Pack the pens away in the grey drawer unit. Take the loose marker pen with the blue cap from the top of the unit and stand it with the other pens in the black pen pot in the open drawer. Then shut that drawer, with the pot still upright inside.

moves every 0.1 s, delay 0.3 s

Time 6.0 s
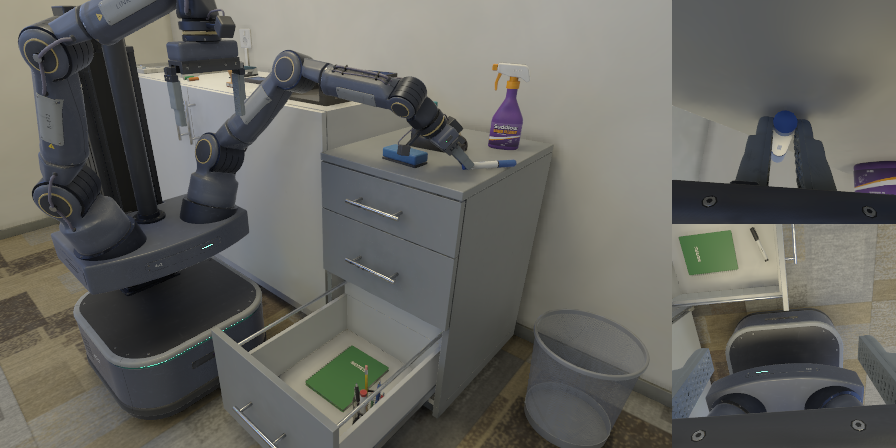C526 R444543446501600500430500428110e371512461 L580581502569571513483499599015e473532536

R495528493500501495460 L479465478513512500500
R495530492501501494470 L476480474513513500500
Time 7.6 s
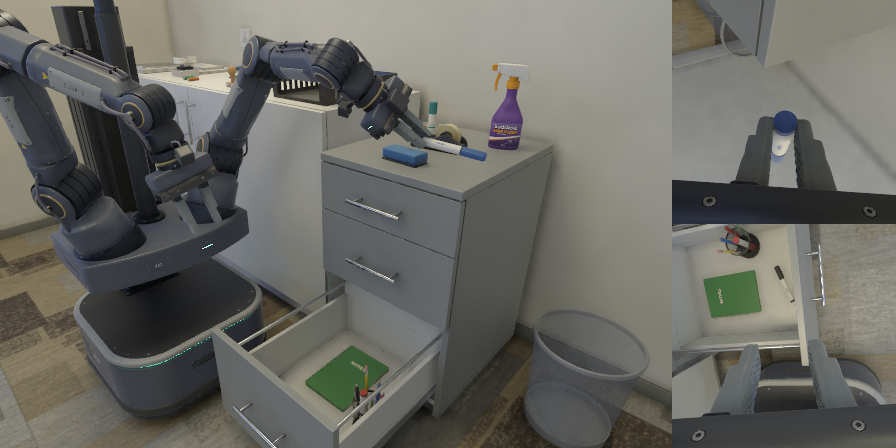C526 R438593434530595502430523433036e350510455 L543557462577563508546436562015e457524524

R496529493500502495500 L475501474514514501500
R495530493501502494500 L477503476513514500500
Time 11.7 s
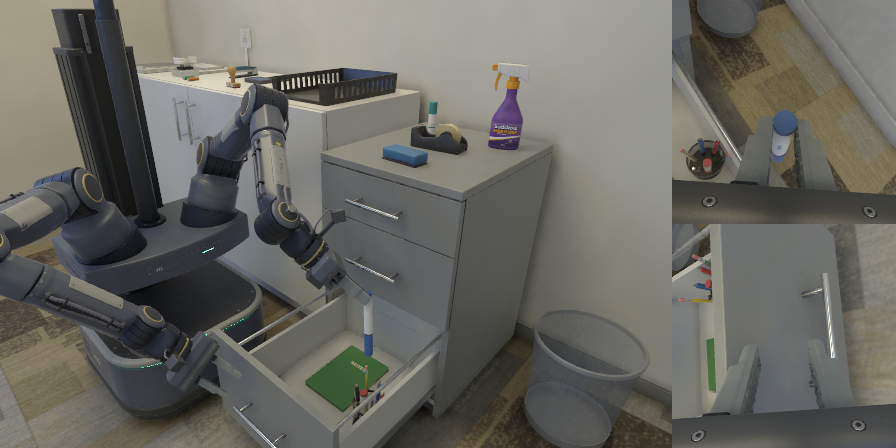C526 R443683424571570502444559442036e353584398 L515629427573568491510476404015e459547499

R500519500e500520500 L500518501e500521500
R500520501e501521500 L500519501e500522500
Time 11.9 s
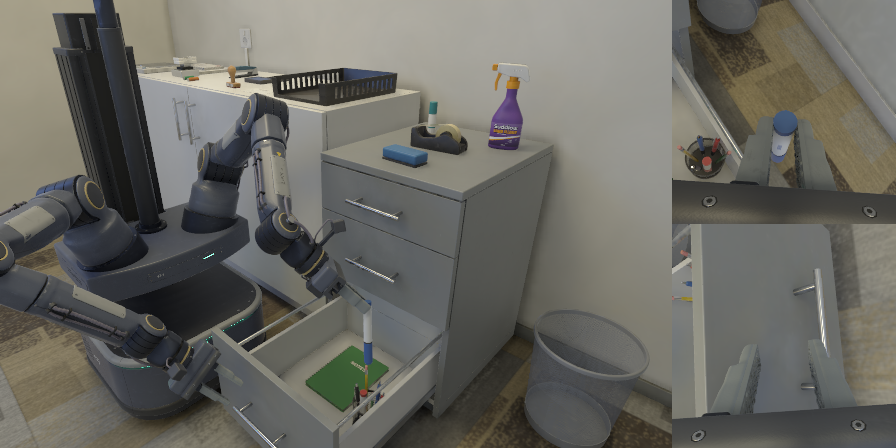C526 R443689423571570502444559442036e353589398 L515634427573568491511476404015e459552499

R500521501e501522500 L500521501e501523500
R500520500e500521500 L500520501e501522499
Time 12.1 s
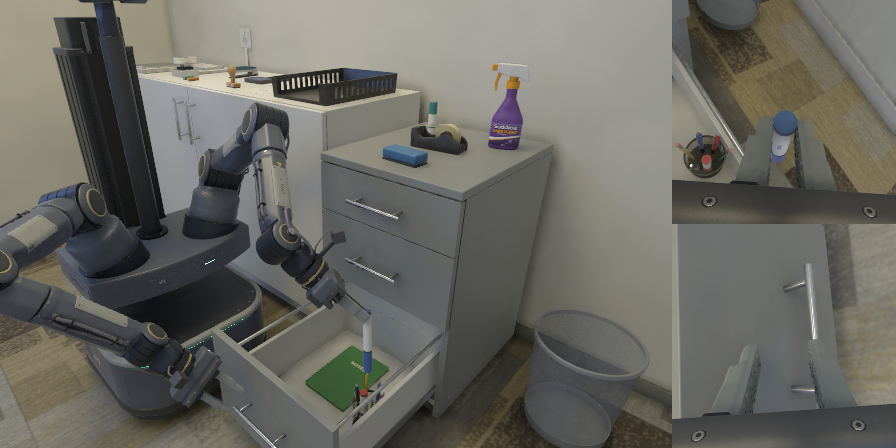C526 R443693423571570502444559442036e353595398 L515639427573568491510476404015e459557498

R500519500e500521500 L500520501e500522500
R500515500e500516501 L500515500e500521501
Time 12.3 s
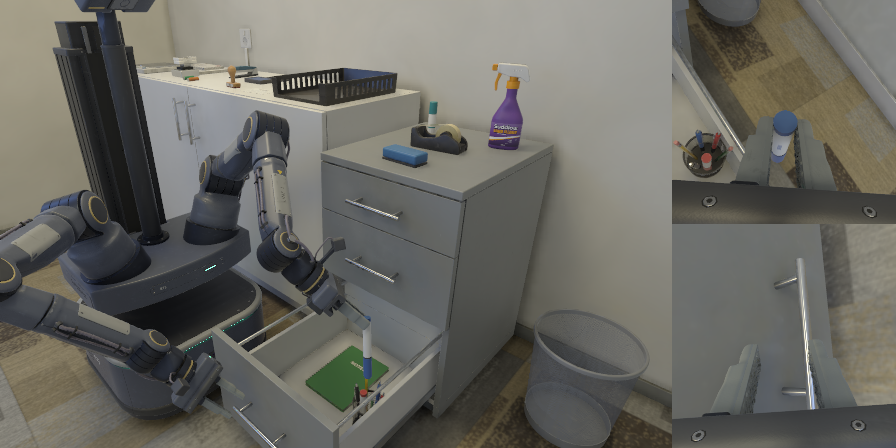C526 R443698424571570502444559442036e353599398 L515644427573568491510476404015e459562498

R500508500e501509501 L500508500e500514501
hold
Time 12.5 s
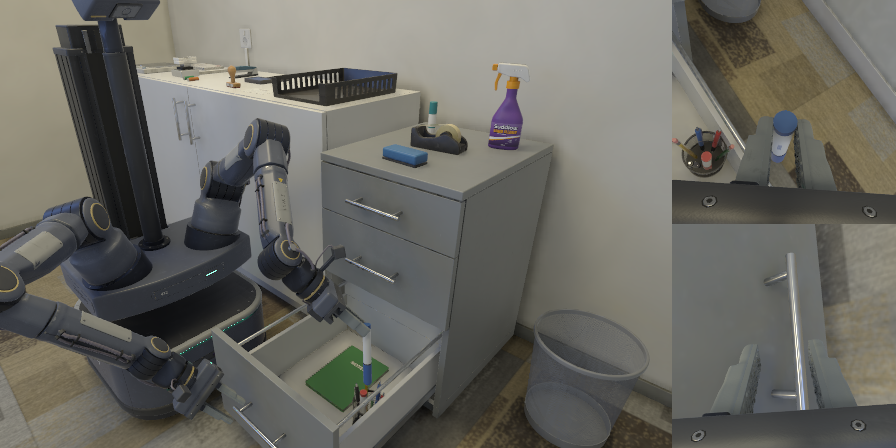C526 R443703423571570502444559442036e353604398 L515648427573568491511476404015e459566499

hold
hold
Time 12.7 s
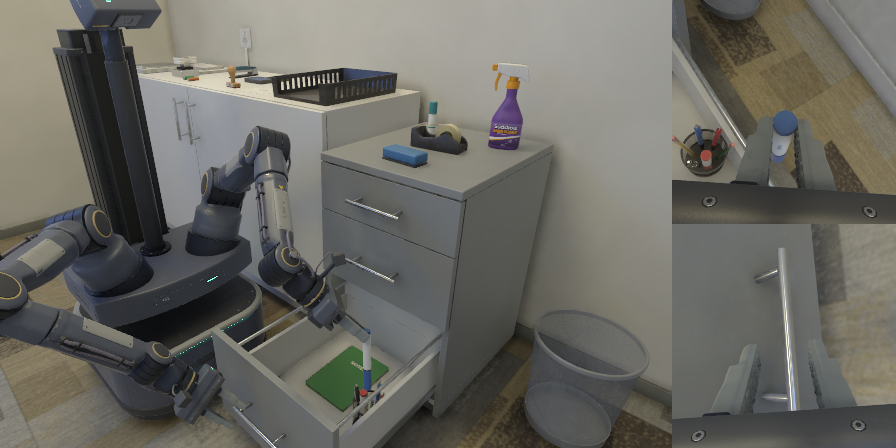C526 R443706423571570502444559442036e353608398 L515651427573568491510476404015e459571499

hold
L500500503
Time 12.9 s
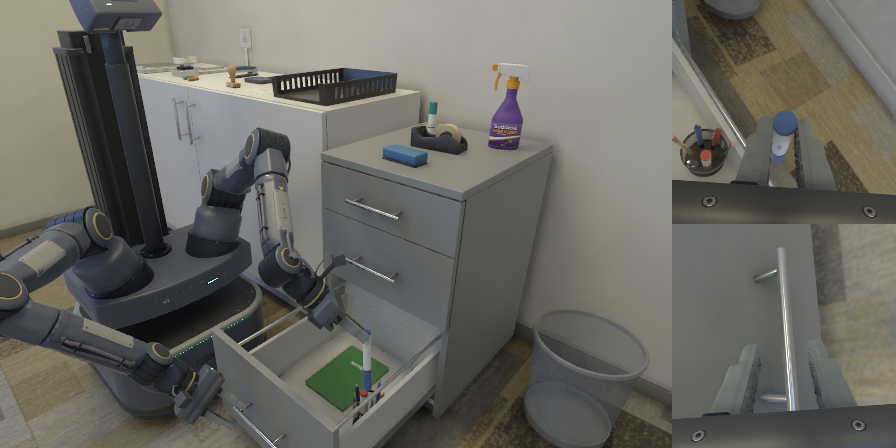C526 R443705423571570502444559442036e353608398 L515651427573568491510476404015e459572499

L504501511503499501500
L509503521506498502500
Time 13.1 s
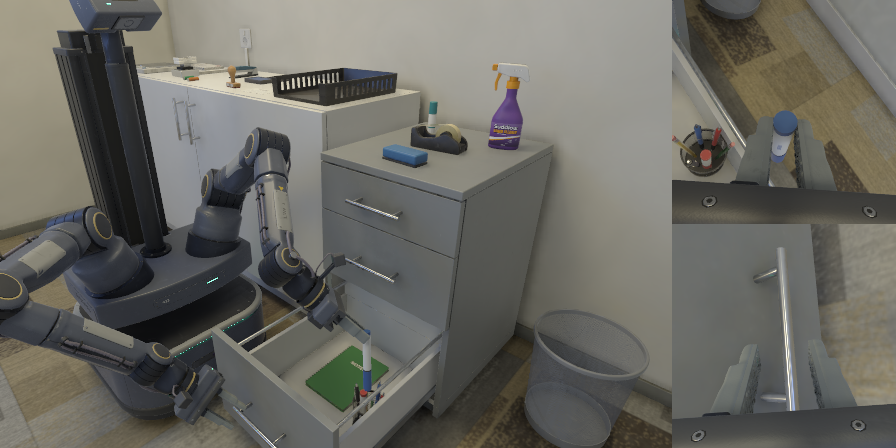C526 R443706423571570502444559442036e353608398 L515651427573568491510476404015e459572499

L514506532509497503500
L517509539510497503500
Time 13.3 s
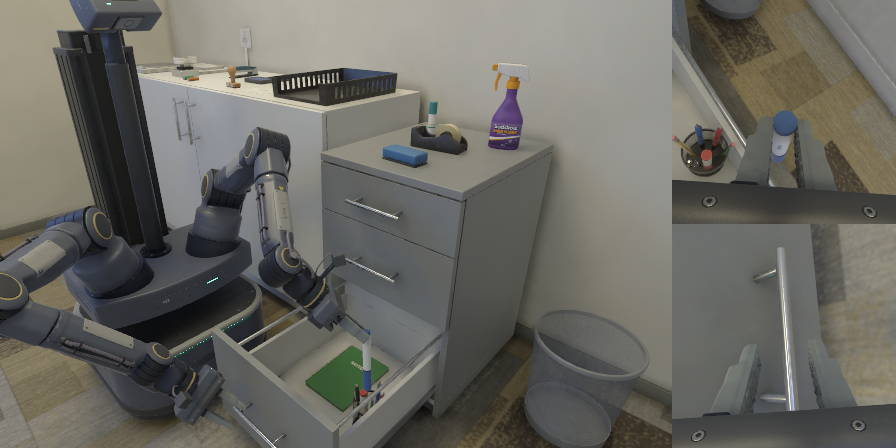C526 R443706423571570502444559442036e353608398 L515652428573568491511476404015e459571499

L516517535510497503500
L513524527510497503500
